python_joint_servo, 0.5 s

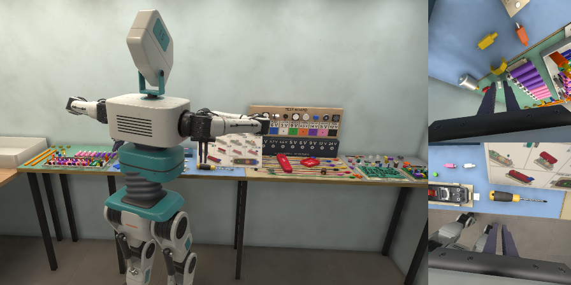R joints 81 41 -87 130 -97 92 -108, 320 -131 99, 0 0 -100, 28 -96 0, 12. L joints 81 76 -111 115 43 -87 -50, 381 523 27, 12 60 -79, -98 20 0, 21. Torso joints 383. Base. Camera -900 -672 712, 87 34 -35, 37 -93 2
right.servo_j([1.405, 0.718, -1.513, 2.271, -1.699, 1.612, -1.878])
right.gripper.move(0.012)
left.servo_j([1.412, 1.328, -1.931, 2.011, 0.748, -1.521, -0.879])
left.gripper.move(0.021)
torso.move(0.383)
base.move(0.000, 0.000, 0.000)

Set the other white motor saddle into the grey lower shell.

left.gripper.move(0.006)
